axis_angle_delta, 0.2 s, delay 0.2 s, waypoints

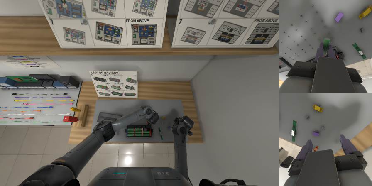R 259 -314 87, 0 0 -100, 71 -70 0, 94. L 295 -89 63, 4 4 -100, -68 -73 -5, 17. Base. Head 0 69. Camera 216 0 948, 36 0 -93, 0 -100 0

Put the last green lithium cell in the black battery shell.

right position: -0.1 0.1 0.1; rotation: 0.07 0.03 -1.00 0.8
left position: -1.2 0.7 0.2; rotation: 0.06 -0.04 1.00 25.1; gripper: 0.0
base: 0.0 0.0 0.0
head: -0.1 0.0
